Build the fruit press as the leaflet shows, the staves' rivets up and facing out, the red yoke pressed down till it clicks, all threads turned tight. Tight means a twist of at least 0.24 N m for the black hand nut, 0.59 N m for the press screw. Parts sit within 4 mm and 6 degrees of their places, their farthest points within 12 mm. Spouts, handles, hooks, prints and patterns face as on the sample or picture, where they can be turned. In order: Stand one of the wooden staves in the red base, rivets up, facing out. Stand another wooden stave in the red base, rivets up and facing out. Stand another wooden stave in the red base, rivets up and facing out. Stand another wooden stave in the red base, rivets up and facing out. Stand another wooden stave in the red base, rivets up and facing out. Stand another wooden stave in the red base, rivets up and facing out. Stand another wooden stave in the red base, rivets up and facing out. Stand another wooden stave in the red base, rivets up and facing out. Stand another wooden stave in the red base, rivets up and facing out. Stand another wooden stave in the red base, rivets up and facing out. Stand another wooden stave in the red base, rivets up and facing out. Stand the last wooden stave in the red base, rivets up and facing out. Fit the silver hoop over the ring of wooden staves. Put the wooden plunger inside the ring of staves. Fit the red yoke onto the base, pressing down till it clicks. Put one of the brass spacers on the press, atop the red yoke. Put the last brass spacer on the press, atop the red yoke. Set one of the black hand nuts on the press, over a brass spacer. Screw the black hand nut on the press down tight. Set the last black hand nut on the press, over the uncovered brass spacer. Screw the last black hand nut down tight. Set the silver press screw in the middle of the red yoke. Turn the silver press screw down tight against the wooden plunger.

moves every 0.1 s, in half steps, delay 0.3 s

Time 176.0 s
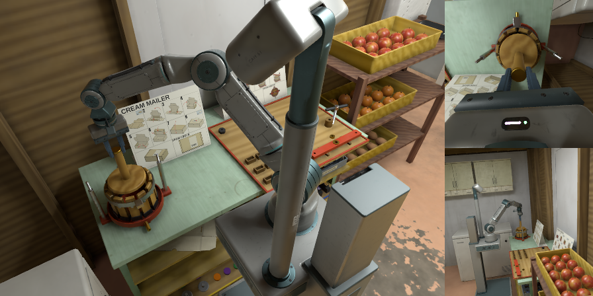C542 R404681444499600499416499446030e490602435

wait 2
R502500501
R502504501
R502514501
R502524501
R503538499503500499500
R502548501
R501556498e488520514
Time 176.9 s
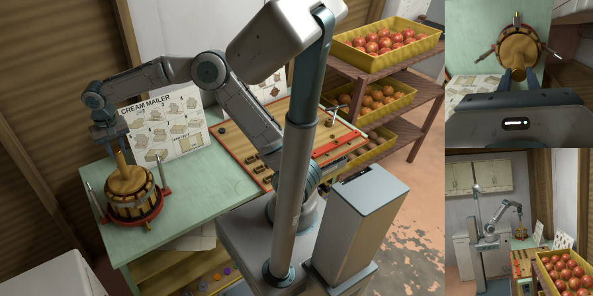C542 R404683445499600499416499446030e490602436

R500560500e486522518
R500562500
R502562501
R503558499
R501552498
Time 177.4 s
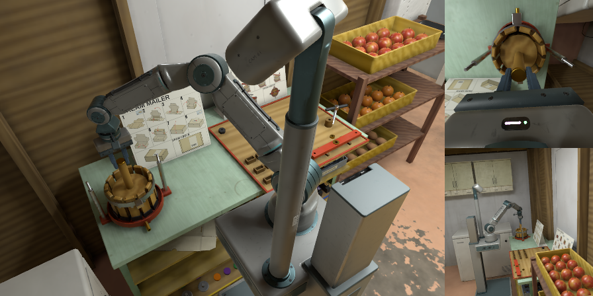C542 R405698445500600501416500446030e486607439

R500540500
R500530500
R502518501
R500506500
R500498500
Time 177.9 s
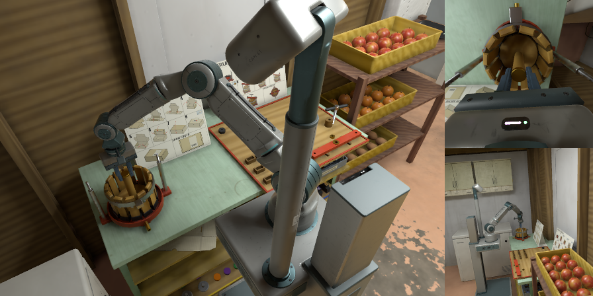C542 R404711444500600500416500446030e483611440

hold
hold
R502500501500500500514
hold
hold
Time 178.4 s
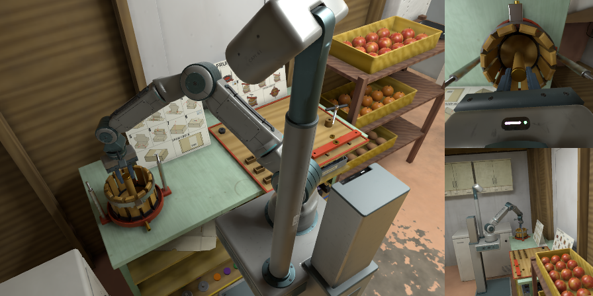C542 R404714445500600500416500446030e482612440

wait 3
R501492498
R503482499
R512458503499502502500
R529440509500506500500
R555430518500512500500
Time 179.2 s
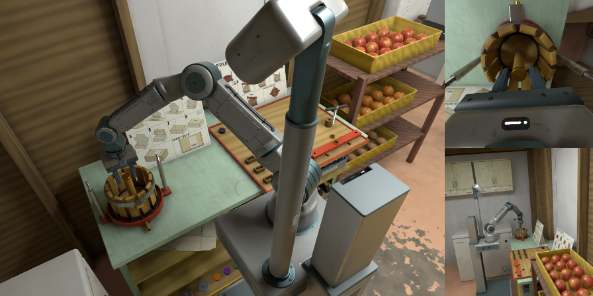C542 R405712444500600500416500446044e483612440

R582434527500518500500
R604450536500522500500
R618466539498524499508e591440494
R623486541498526499500e589448493
R625498542501528498500e581454486
